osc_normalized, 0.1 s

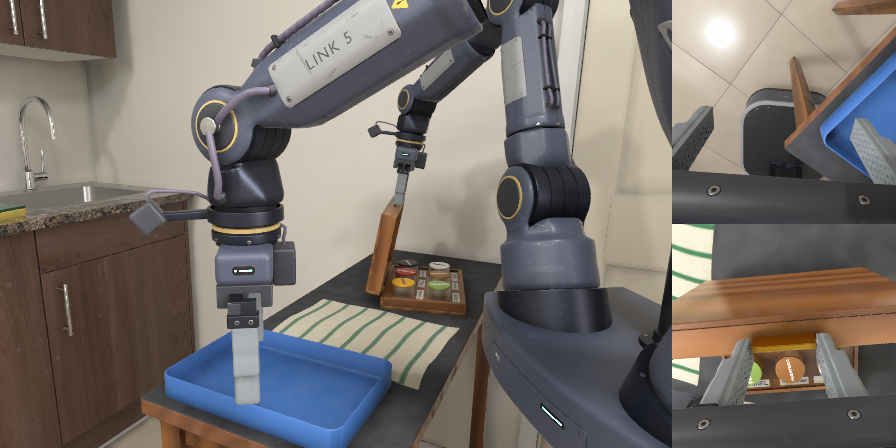R 195 -582 233, 13 -5 -99, -33 -94 0, 50. L 510 64 182, 0 0 -100, 0 -100 0, 110. Base. Camera 481 501 411, -12 -97 -21, -99 12 1

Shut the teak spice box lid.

[-0.111, 0.041, -0.033, 0.000, 0.000, 0.000, 0.17, 0.000, 0.000, 0.000, 0.000, 0.000, 0.000, -1.00, 0.000, 0.000, 0.000]
